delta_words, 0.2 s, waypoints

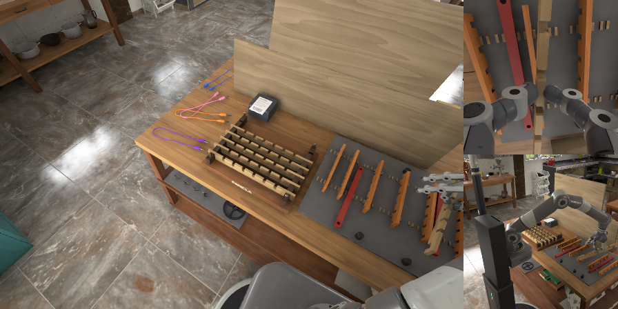R 746 710 320, -5 100 5, -74 -7 67, 4, tips 0 -15 175, 30 99 175, 0 13 177, -30 100 175. Base. Camera 871, 0 81 59, 100 0 0

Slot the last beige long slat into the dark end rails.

R left 125 up 1 away 85 cw 18 close 4t500513494i500499501m500480491r500500500 B501500500
